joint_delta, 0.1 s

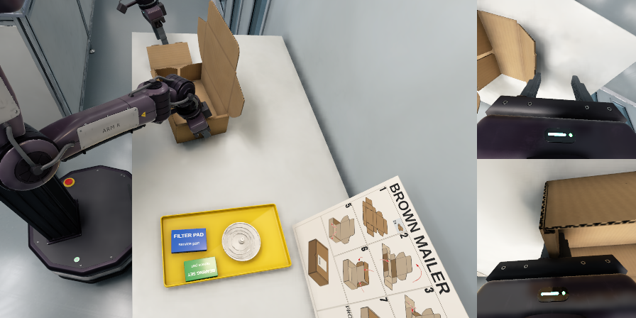R joints -3 17 -33 90 2 -58 33, 454 -121 872, 40 1 -92, -3 100 -1, 9. L joints -8 29 4 89 -61 -42 71, 420 304 896, 25 -22 -94, -12 96 -25, 62. Torso joints 945. Base. Camera 242 -641 1589, 32 46 -83, 92 -35 16

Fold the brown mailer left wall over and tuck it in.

R503502481488518518500497 L525472478490486480529503 B500500500
